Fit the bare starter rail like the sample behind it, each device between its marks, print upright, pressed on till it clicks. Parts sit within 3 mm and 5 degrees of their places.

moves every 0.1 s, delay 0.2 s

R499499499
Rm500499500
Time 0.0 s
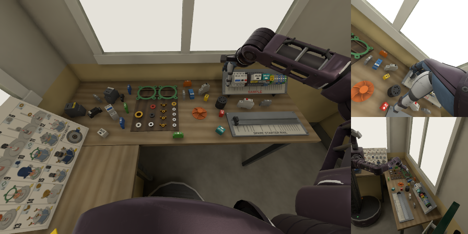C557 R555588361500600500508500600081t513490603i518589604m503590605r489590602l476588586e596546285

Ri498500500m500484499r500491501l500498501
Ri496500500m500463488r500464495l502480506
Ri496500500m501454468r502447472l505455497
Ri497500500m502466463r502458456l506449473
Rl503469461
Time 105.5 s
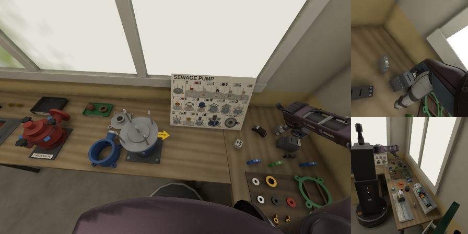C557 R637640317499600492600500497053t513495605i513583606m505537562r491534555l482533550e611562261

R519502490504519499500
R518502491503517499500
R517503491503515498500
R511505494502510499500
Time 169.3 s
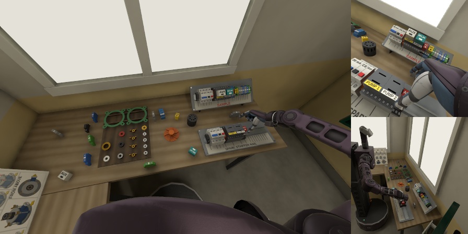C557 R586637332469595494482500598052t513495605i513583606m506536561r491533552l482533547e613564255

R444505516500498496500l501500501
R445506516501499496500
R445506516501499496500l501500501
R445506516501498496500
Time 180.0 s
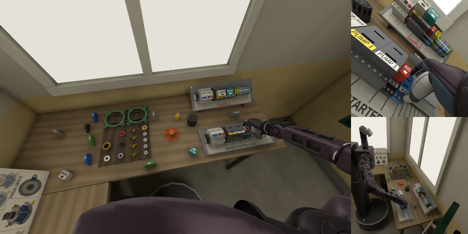C557 R599656332497600500481499598030t513509605i512567605m506537553r492535547l482535543e611571258

hold
R499515498
R499511498
R499507498
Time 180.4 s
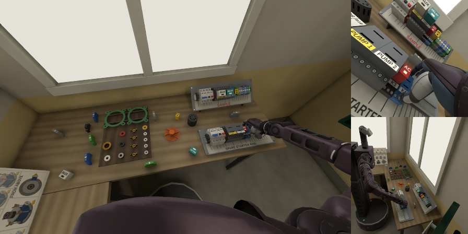C557 R599656333497600500481499598031t513508604i512565605m506537553r492535547l482535543e611572259

R499503498
R499500498
R499498498
R499497499
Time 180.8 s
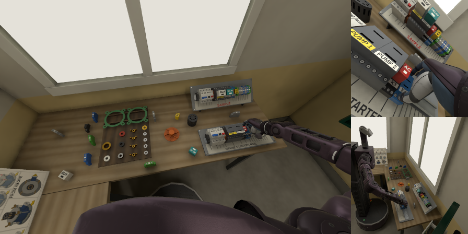C557 R599656331496600500481500598030t513509605i512566605m506537553r492535547l482535543e611571258

hold
hold
R499499500t500508499i501492499
Rt500501500i499500500
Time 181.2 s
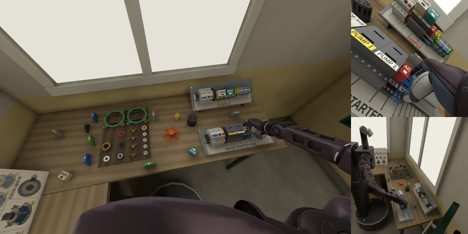C557 R598656331497600499481500598030t513510605i512567605m506537553r492535547l482535543e611571257

Rt500498500i500502500
R499497500t500496500i500504500
R499488500t500491500i501511500m500499502r500500501l500500501
R498477499m500500505l500498504
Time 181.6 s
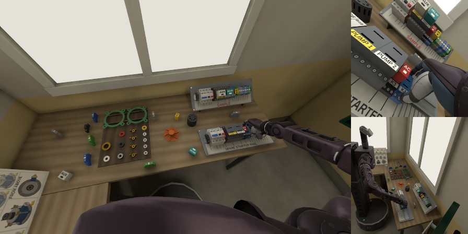C557 R598656331497600499481500598033t513507605i512569606m506537553r492535547l482535543e611571257

R493465497500499500500t500496500i500506500m500499506r500499505l500499503
R486459495500497501500i500501500m500500505r500499504l501498504
R472461491499493502500m500500504l501499503
R460471486499489502500m500500503r500500502
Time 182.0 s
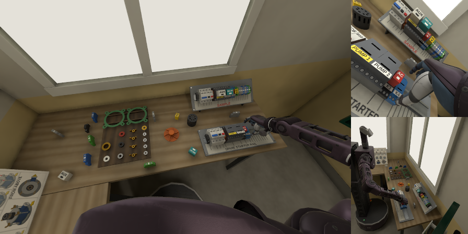C557 R597646331497600500480500598045t513500605i513579606m506536558r492534551l481534546e613567254

R451484484499486503500e502492497
R446495482499484503500r500500502l500500501
R445502482498482503500l500500501
R446506482498481503500r500500502l500500501
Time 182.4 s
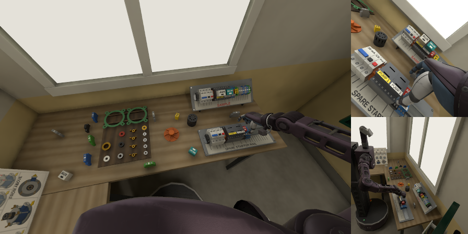C557 R582636325494600498466500594045t513500605i513579606m506536562r492534553l482533549e615562250

R446506482498481504500
R447506483498481504500
R449506483497481503500
R450506484497480503500
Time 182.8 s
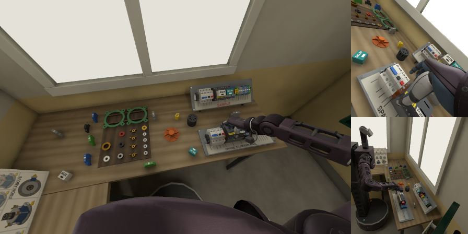C557 R561638318491599494443500582045t513500605i513579606m506536562r492534555l482533550e613564253

R451506484497480503500e488508526
R452506484497481503500
R453505485497481503500
R452505485497480502500
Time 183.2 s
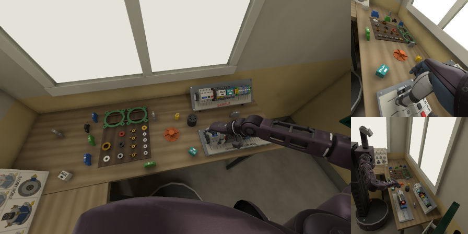C557 R541640311489599487423500563045t513500605i513579606m506536562r492534555l482533550e609568262

R452505485497480502500
R452505484496481502500
R451506484496481502500
R450506483496481501500e465512533
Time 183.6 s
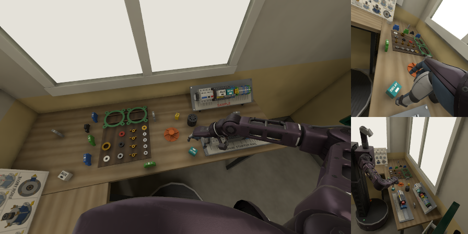C557 R522642305491598480408500540045t513500605i513579606m506536562r492534555l482533550e602573274

R449506483497481501500
R447506483497481501500
R446506483496481500500
R446505483497482500500
